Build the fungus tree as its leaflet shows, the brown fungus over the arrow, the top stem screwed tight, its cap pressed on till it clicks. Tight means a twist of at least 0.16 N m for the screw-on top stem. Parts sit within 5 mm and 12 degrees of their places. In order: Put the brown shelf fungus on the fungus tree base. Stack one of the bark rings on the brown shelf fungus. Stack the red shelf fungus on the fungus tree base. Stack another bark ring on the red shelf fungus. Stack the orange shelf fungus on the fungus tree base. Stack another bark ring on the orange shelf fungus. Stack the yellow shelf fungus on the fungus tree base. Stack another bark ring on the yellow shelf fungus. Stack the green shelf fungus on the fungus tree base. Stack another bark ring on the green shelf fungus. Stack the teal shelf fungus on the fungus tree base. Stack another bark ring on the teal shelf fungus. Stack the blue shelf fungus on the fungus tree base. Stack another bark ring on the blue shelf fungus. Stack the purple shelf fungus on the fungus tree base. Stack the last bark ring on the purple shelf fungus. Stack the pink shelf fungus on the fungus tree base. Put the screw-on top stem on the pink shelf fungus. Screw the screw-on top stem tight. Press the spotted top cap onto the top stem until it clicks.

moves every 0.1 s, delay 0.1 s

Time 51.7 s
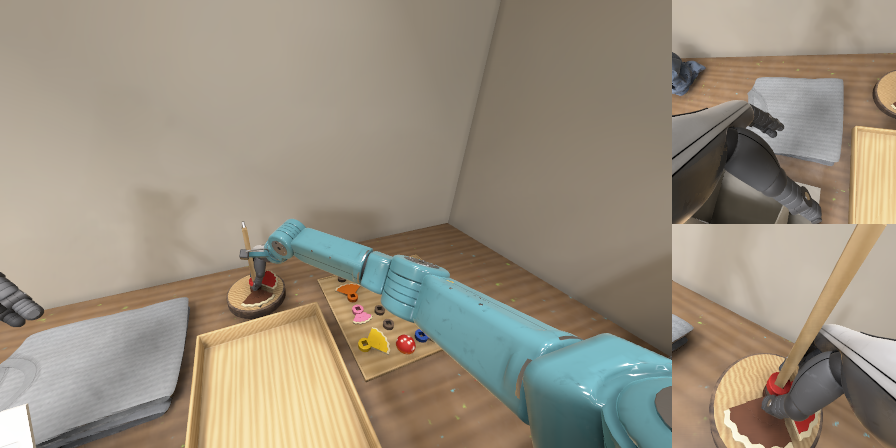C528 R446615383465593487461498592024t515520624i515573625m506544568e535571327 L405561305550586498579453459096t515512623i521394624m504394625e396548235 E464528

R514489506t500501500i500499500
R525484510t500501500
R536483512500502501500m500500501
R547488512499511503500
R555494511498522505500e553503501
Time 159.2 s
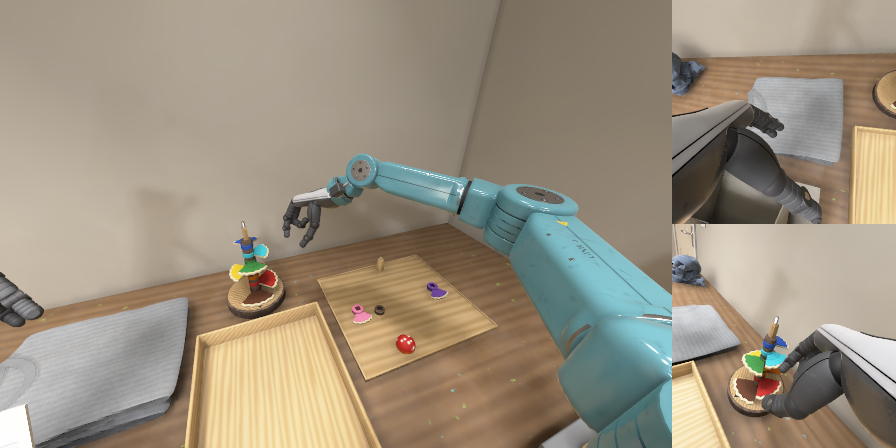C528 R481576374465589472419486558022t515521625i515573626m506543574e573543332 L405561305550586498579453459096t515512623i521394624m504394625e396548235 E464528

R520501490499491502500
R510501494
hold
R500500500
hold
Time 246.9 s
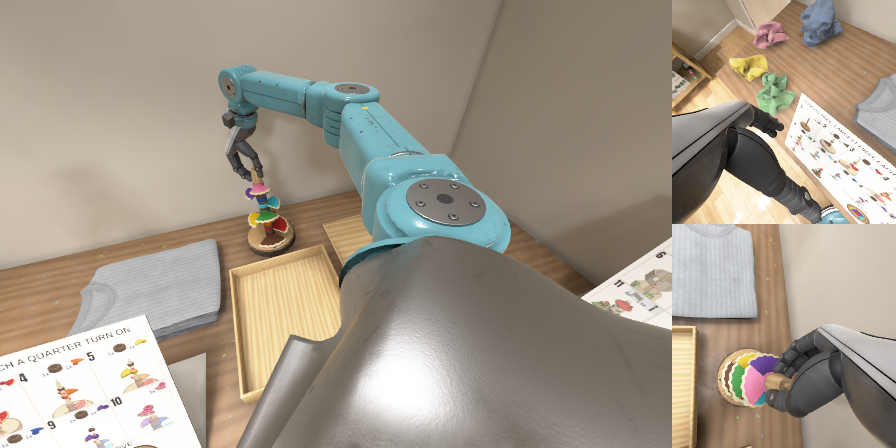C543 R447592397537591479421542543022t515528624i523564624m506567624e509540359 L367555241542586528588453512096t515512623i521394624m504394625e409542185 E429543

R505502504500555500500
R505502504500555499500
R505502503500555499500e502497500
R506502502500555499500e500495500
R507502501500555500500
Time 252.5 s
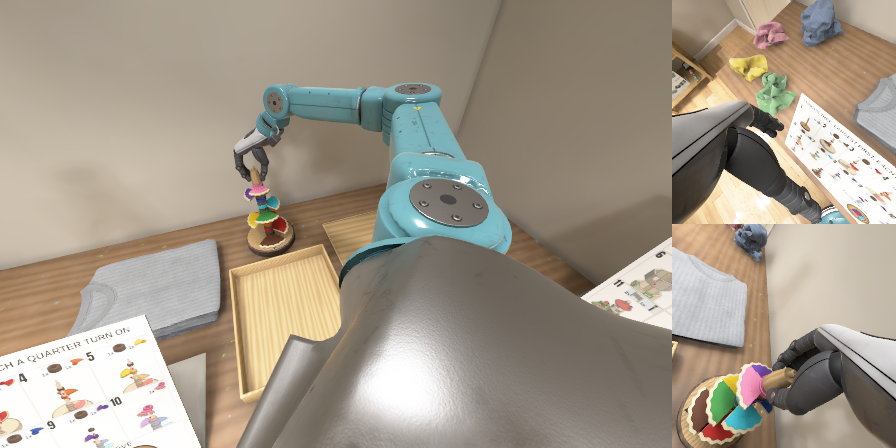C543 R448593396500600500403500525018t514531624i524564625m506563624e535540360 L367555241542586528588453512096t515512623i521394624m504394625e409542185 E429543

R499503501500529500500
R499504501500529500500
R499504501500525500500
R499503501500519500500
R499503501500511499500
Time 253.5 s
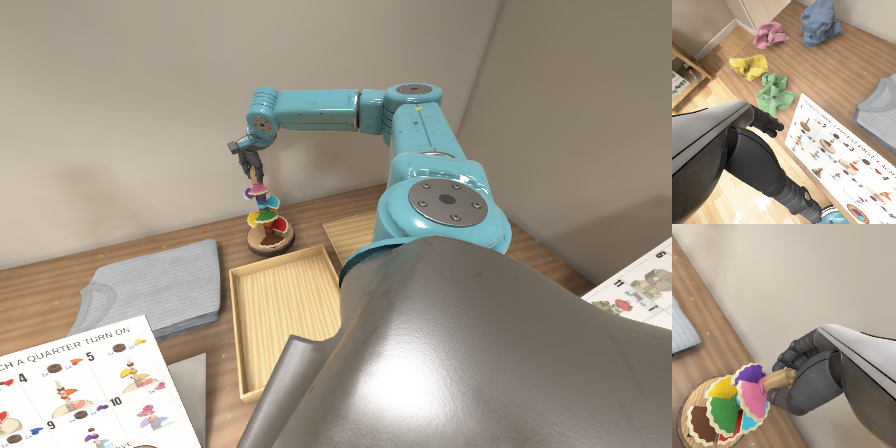C543 R447593396500600500436500577018t514531624i524564625m506564624e534540360 L367555241542586528588454512096t515512623i521394624m504394625e409542185 E429543

R500504501500516500500
R500503501500511499500
hold
hold
R500504501500505500500
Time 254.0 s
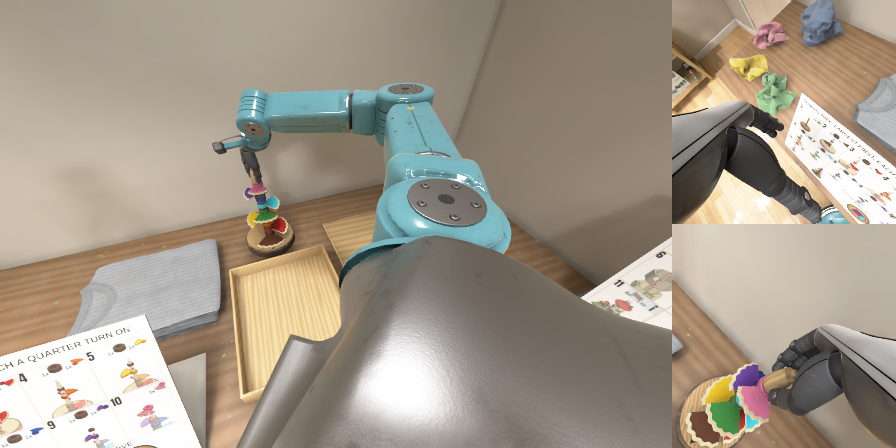C543 R447593396500600500453500588018t512531624i524564625m505563624e531540360 L367555241542586528588453512096t515512623i521394624m504394625e409542185 E429543

R500504501500509500500t508523492
R500504501500511499500
R500504502500511499500
hold
hold
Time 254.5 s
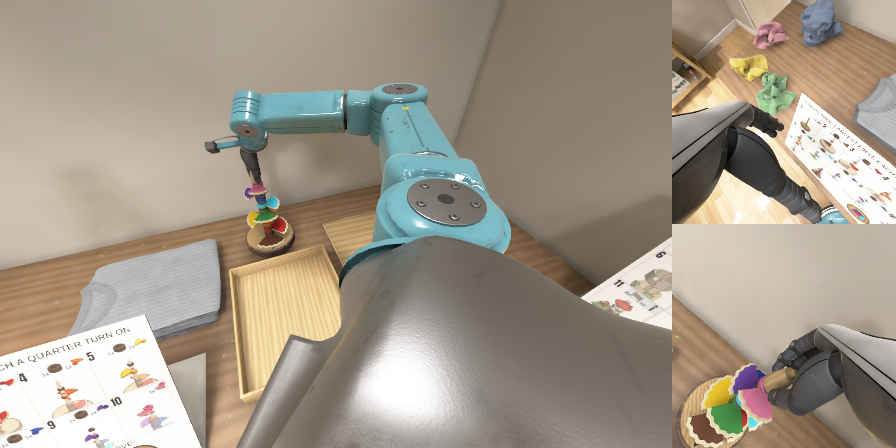C543 R447593396500600500466500594018t512531624i525564625m505564624e529540361 L367555241542586528588453512096t515512623i521394624m504394625e409542185 E429543

hold
R501502501t505512497i498495499m500496499
R501501501t500499500i500499500m500499500e499496501
R501500502i500501500m500501500
R500499502500501500500t500499500i500501500m500502500
R500499501t500499500i500502500m500503500
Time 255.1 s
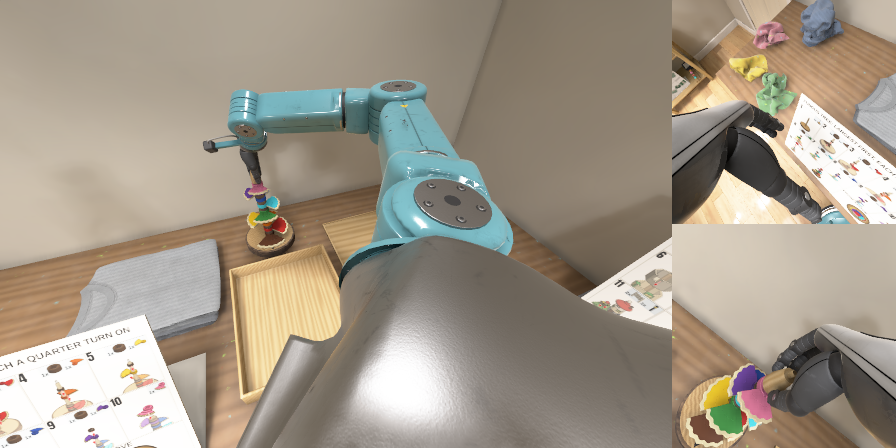C543 R448593396500600500467500595021t512528624i525565625m505564624e528539360 L367555241542586527588453512096t515512623i521394624m504394625e409542185 E429543

Rt500499500i500503500m500503500
Rt502491500i500509500m500509501
Rt503489500i500509500m500509501
Rt504490499i499507500
Rt502497500m501503500
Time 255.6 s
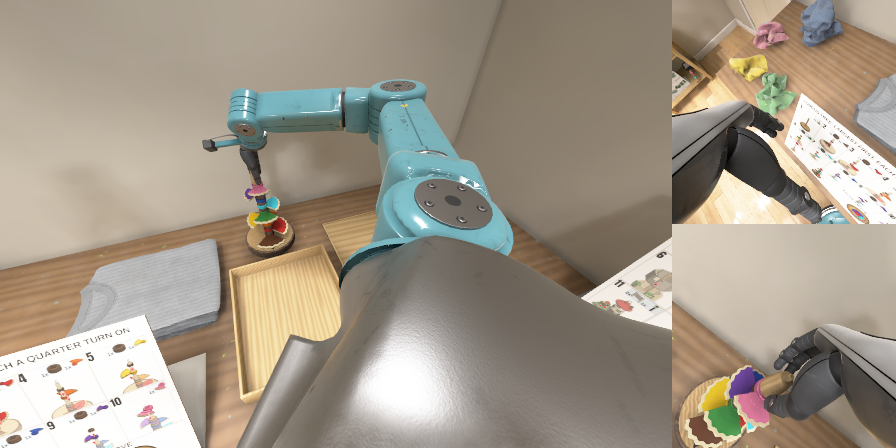C543 R448593397500600500468500595038t513520624i525573625m506573625e528539360 L367555241542586527588453512096t515512623i521394624m504394625e409542185 E429543

Rt501501500
R501493500t500497500i500506500m501506500
R503484500t500494500i500507500m500508500
R511475500i500506500
R522469501
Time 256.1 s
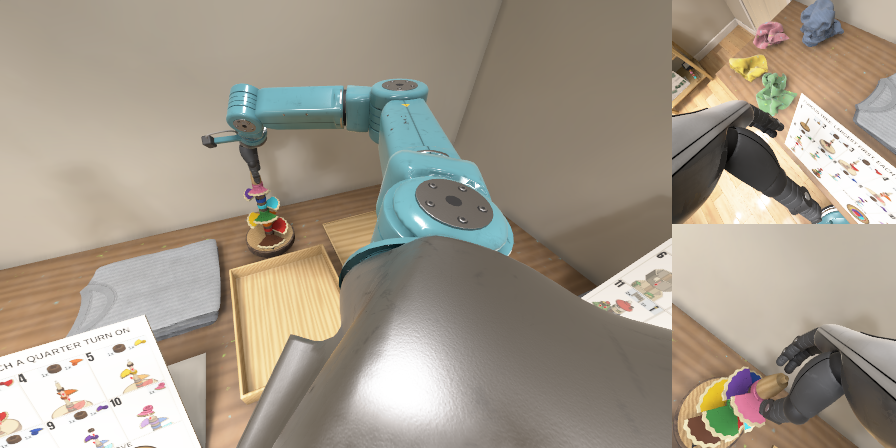C543 R448589397500600500468500595052t515513624i524580625m507580625e529539360 L367555241542586527588453512096t515512623i521394624m504394625e409542185 E429543

R539472503500494500500
R553480504500485500500
R562491504500475500500
R564499502500467500500e564514473
R562507496500463499500e557517468
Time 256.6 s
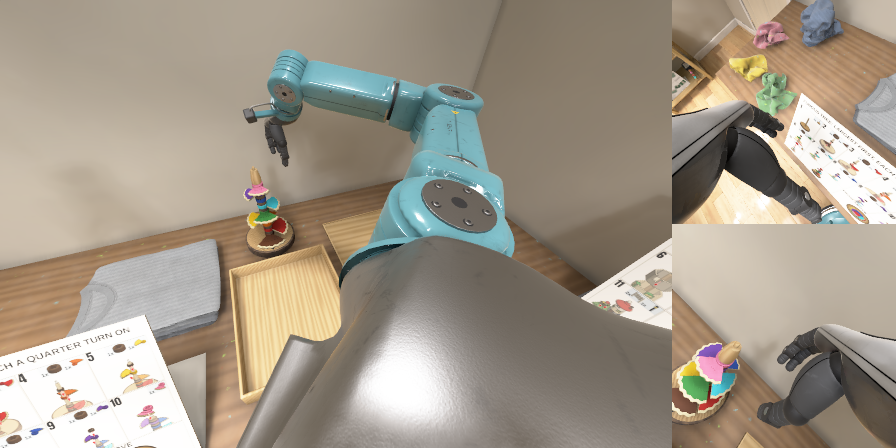C543 R470578398500600500450500586058t515510624i524583625m506584625e552541355 L367555241542586528588453512096t515512623i521394624m504394625e409542185 E429543

R559515488499461499500e547519467
R552524479499460500500e538519468
R543532471499460500500e529519471
R538538468499461500500
R536541468499461499500
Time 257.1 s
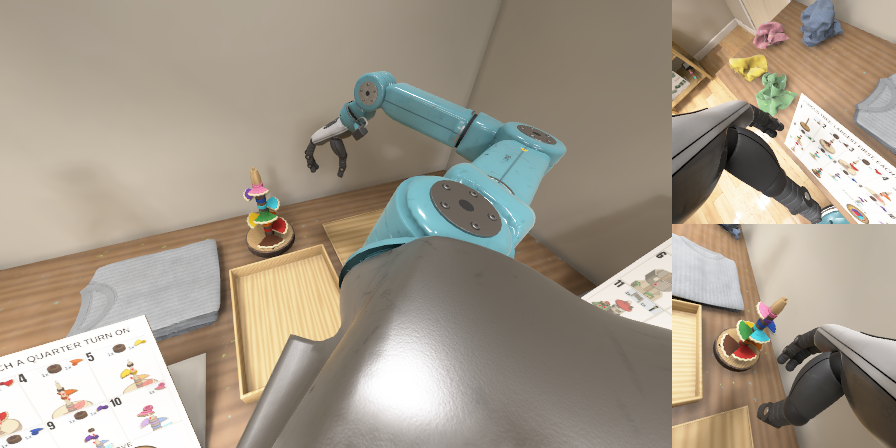C543 R499587390500600501406500534058t515510624i524583625m506584625e575550338 L367555241542586528588453512096t515512623i521394624m504394625e409542185 E429543

R537543469499460499500
R537544471499460500500e505517488
R537545472499460500500
R537545472499460499500
R538545473499461498500
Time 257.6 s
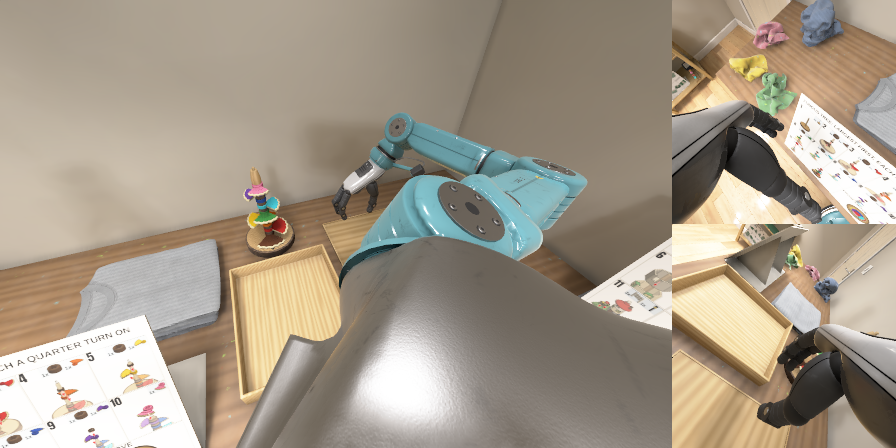C543 R518609374499600501407499464058t515510624i524583625m506584625e581559329 L367555241542586527588453512096t515512623i521394624m504394625e409542185 E429543

R538545473499463499500
R536545475500470499500
R534544477500480499500e503510491
R526536482500490499500e504511488
R517526488
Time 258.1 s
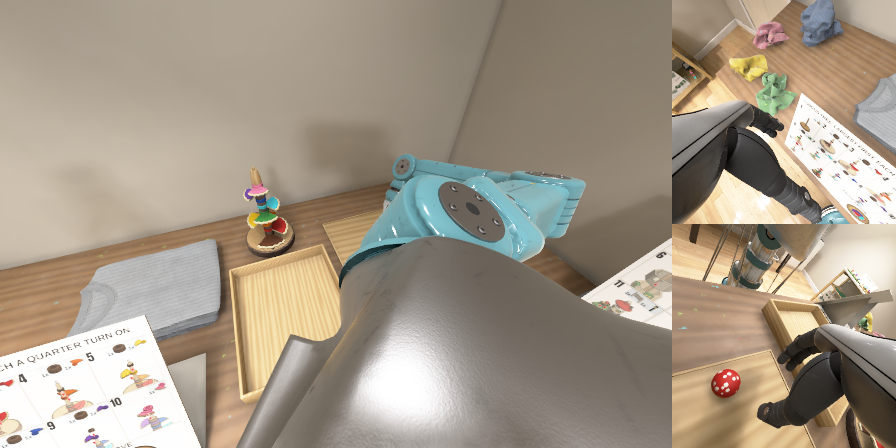C543 R537633361499600500441500419058t515510624i524583625m506584625e582562326 L367555241542586527588453512096t515512623i521394624m504394625e409542185 E429543

R509514494
R503505498
R500501500
hold
hold
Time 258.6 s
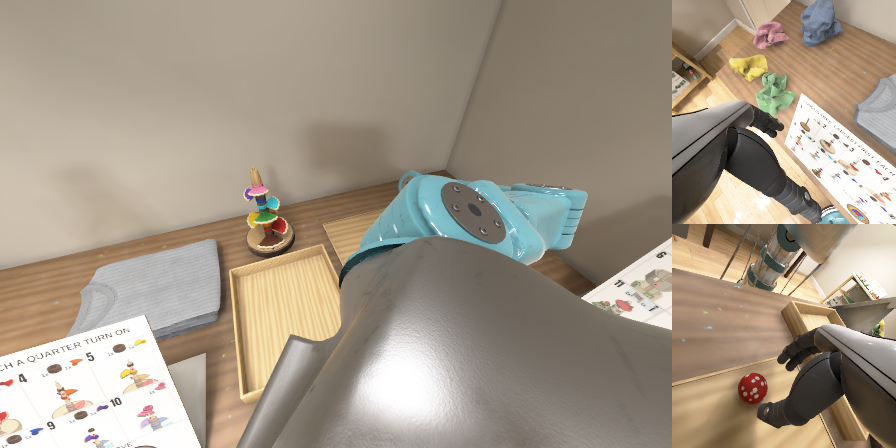C543 R542640357500600500444500417058t515510624i524583625m506584625e583564324 L367555241542586527588453512096t515512623i521394624m504394625e409542185 E429543

R503504498
R508510495
R508517495
R504522497t500502500i500498500m500499500
R500521499t500508500i500493500m500493500
R499516500500499500500t500513500i500488500m500488500
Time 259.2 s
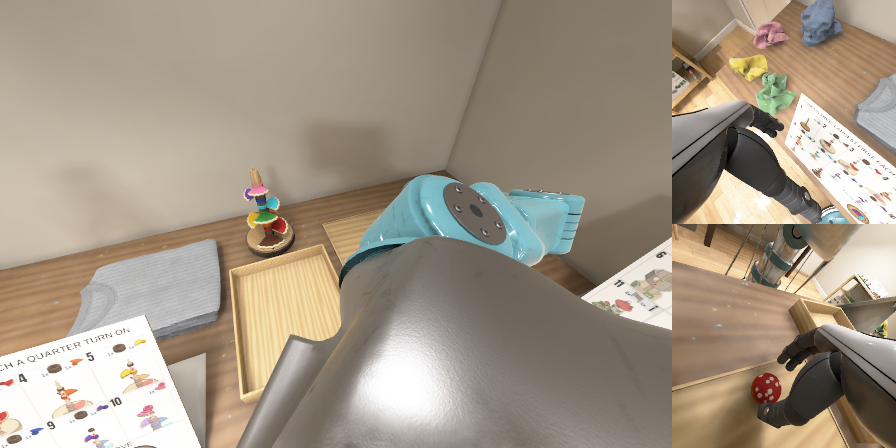C543 R544647356500600500444500417057t515511624i524583625m506583625e582567323 L367555241542586527588453512096t515512623i521394624m504394625e409542185 E429543

R500509500t500512500i500488500m500488500
Rt500506500i500493500
Rt500504499i500499500m500499499
Rt501513497i499496499m500495498
Rt502521495i499492498m500492497
R500501500
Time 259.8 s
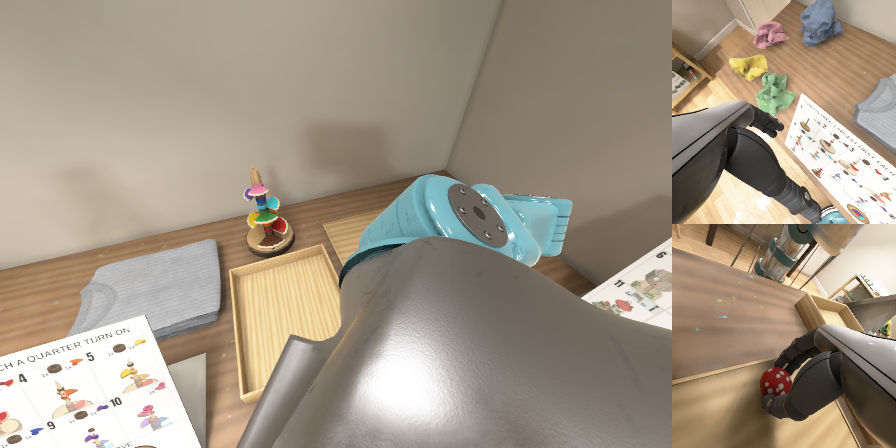C543 R544651356500600500444500417036t515522624i524572625m506573625e581569323 L367555241542586527588453512096t515512623i521394624m504394625e409542185 E429543

Rt502521495i499489498m500488497
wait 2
Rt501521495
hold
R499495501
R498487502
R490478506500502500500
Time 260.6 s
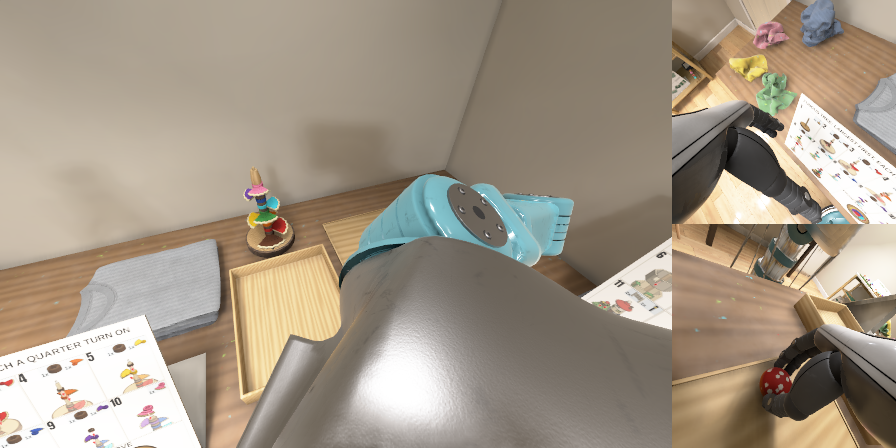C543 R544650356500600500444500417035t515522624i524571625m507572625e581568323 L367555241542586527588453512096t515512623i521394624m504394625e409542185 E429543

R480472511500505500500
R467471518500514500500
R456473524500525500500
R449476528500533500500e491504510
R447476530500536501500e491505509
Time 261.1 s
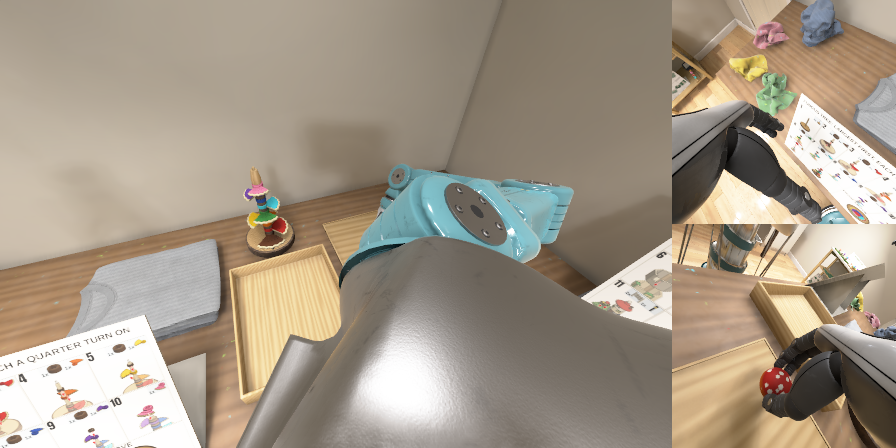C543 R528636365501600500424501435035t515522624i524571625m507572625e580565327 L367555241542586527588453512096t515512623i521394624m504394625e409542185 E429543

R449471529500537501500e493500509
R452464527500538501500e496493509
R457456524501535501500e497487510
R462451521501531501500e496484512
R467446518500521501500e492483516
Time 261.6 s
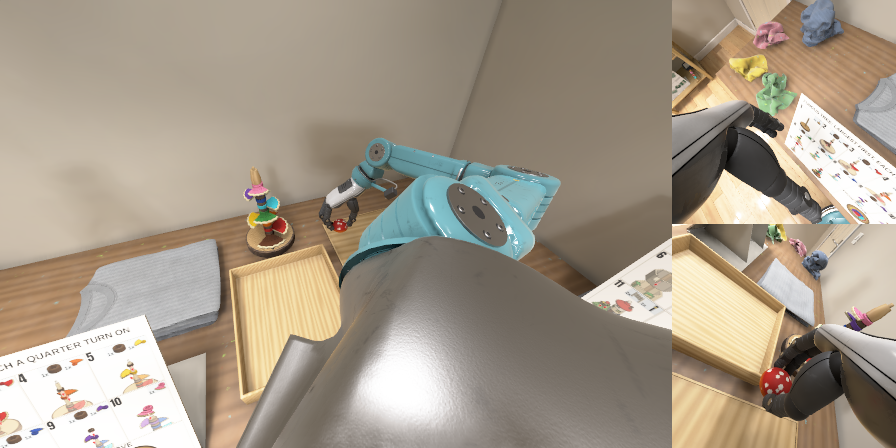C543 R503617379500600500400500493035t515522624i524571625m507572625e577563333 L367555241542586527588453512096t515512623i521394624m504394625e409542185 E429543

R470444516500510500500e485484521
R469444517
R466447520
R460455523
R453463525
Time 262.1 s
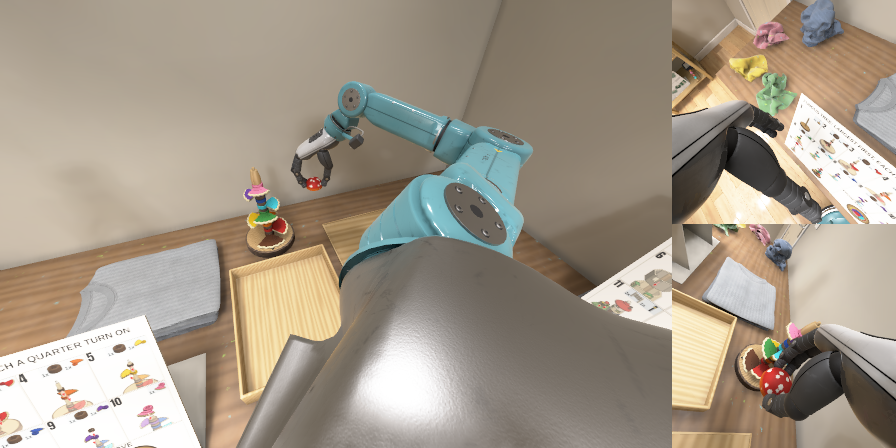C543 R486589388501600500400501507035t515522624i524571625m507572625e567553345 L366555241542586527588454512096t515512623i521394624m504394625e409542185 E429543

R450473527t503522495
R450482528
R459490523
R471496516
R485500509501500501500
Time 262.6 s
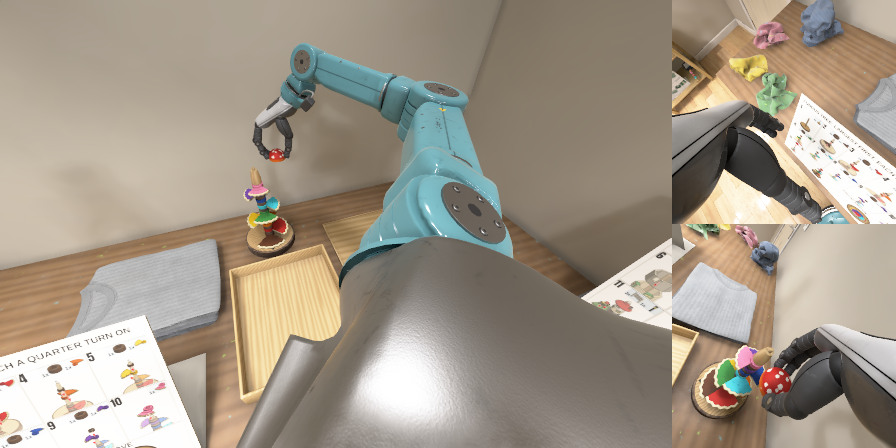C544 R462578401501600499400501507035t516522624i524571625m507572625e543539358 L367556241542586527588453512096t515512623i521394624m504394625e409542185 E429543

hold
hold
hold
R494500497
R489500493
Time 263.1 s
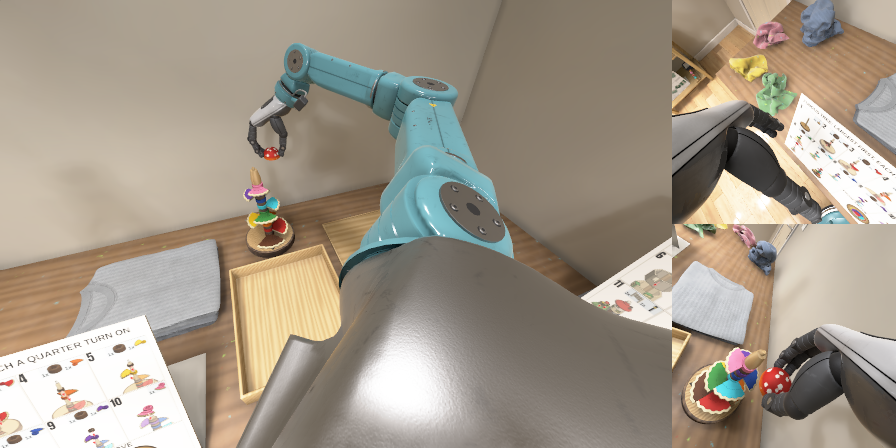C543 R460578402500600500400500507035t516522624i524571625m507572625e538538359 L367555241542586527588453512096t515512623i521394624m504394625e409542185 E429543

R486500491
R485500491
R485500491
R485501491
R486501492
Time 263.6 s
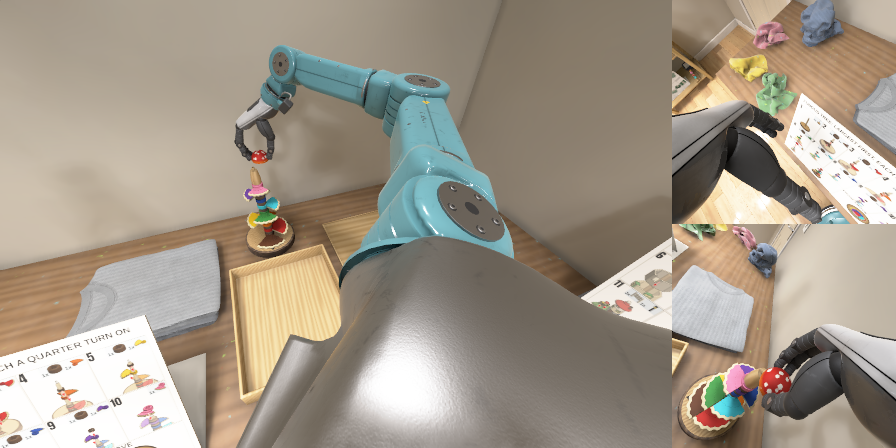C543 R452578398500600500400500507035t516522624i524571625m507572625e535537359 L367555241542586527588453512096t515512623i521394624m504394625e409542185 E429543

R488502493
R492505495
R497507498
R500505500
R501502500
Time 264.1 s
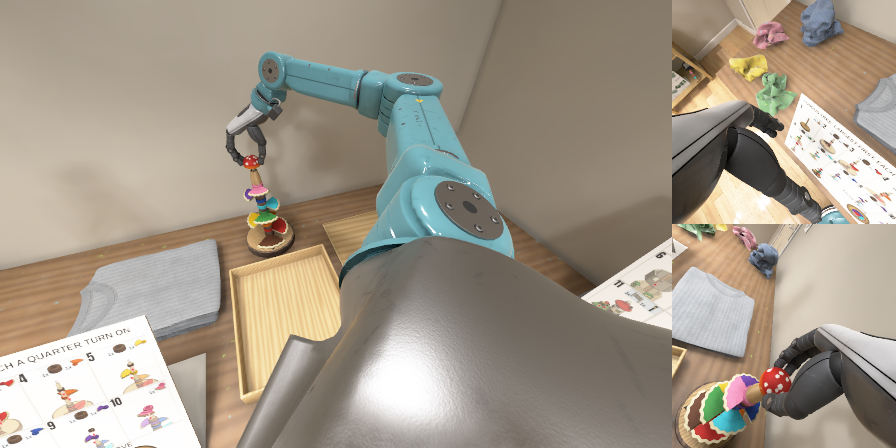C543 R448580395500600500400500507035t516522624i524571625m507572625e533536360 L367555241542586527588453512096t515512623i521394624m504394625e409542185 E429543

hold
hold
R500502501
R500504501
R500504501t501521494
R500504500
